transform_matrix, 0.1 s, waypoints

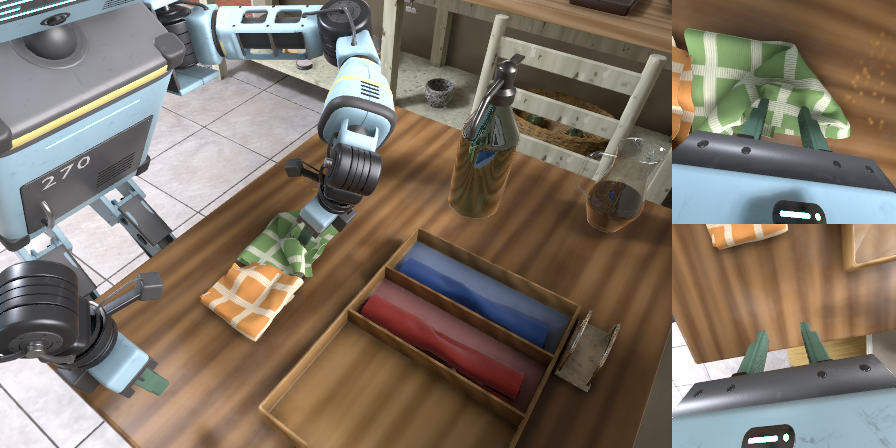R 509 -205 861, 0 26 -97, 100 2 0, 45. L 469 185 777, -43 1 -90, 0 100 1, 42. Base. Camera 897 -307 1446, -43 56 -71, 80 60 0
right matrix: -0.018 1.000 -0.002 0.509 0.966 0.018 0.257 -0.205 0.257 0.003 -0.966 0.861; gripper: 0.045
left matrix: -0.905 0.001 -0.426 0.469 -0.003 1.000 0.008 0.185 0.426 0.008 -0.905 0.777; gripper: 0.042
base: 0.000 0.000 0.000

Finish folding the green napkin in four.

right matrix: -0.017 1.000 -0.003 0.509 0.970 0.017 0.242 -0.205 0.242 0.001 -0.970 0.860; gripper: 0.046
left matrix: -0.905 -0.001 -0.426 0.469 -0.005 1.000 0.010 0.186 0.426 0.011 -0.905 0.776
